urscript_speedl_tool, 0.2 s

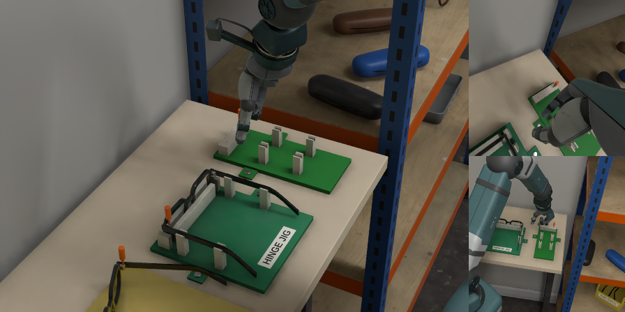R -9 695 943, -27 87 -40, 7 44 90, 10, tips 15 29 125, 16 65 125, 6 43 74. Camera 775, -2 62 79, 100 3 0

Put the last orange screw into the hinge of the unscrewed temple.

speedl(in_tool([0.016, 0.062, -0.034, -0.18, -0.24, -0.61]), a=5)
rq_move(229)
set_thumb([0.000, 0.000, 0.000])
set_index([0.000, 0.000, 0.000])
set_middle([0.000, 0.000, 0.000])
